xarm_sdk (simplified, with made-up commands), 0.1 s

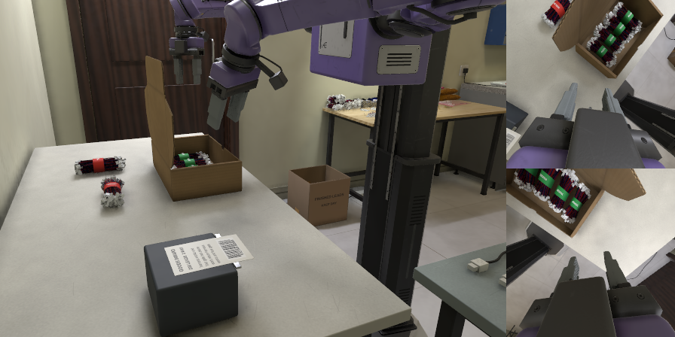R 491 -244 243, 2 7 -100, 84 -55 -3, 49. L 458 195 213, 17 -39 -90, -80 -59 11, 49. Base. Camera 591 975 379, -23 -91 -33, -97 24 0
right.set_servo_cartesian([491.1, -244.2, 242.7, -178.4, -4.0, 56.6])
right.set_gripper_position(442)
left.set_servo_cartesian([457.5, 194.6, 213.3, 173.3, -24.3, -50.8])
left.set_gripper_position(439)
base.move(0.0, 0.0, 0.0)

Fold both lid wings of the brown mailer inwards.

right.set_servo_cartesian([529.8, -255.7, 265.4, -178.8, -4.8, 74.1])
left.set_servo_cartesian([501.4, 201.9, 223.3, 176.0, -31.7, -67.4])
base.move(-0.1, 0.0, 0.0)
